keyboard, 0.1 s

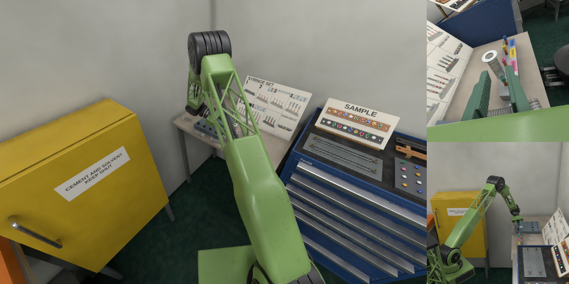R 99 626 777, 86 33 -39, -45 13 -88, 27. Base. Head -5 44. Camera 741, 0 69 72, 100 0 0

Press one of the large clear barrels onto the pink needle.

> r7 i4 e6 l2 z40
